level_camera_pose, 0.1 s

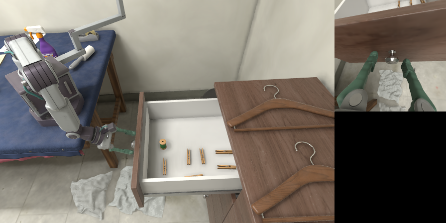R -177 683 465, 78 60 16, -10 37 -93, 60. Camera 751, -3 74 68, 100 4 0
R456671366578560516490537407060

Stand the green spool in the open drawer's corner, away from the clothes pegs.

R453663366574567510478537410060
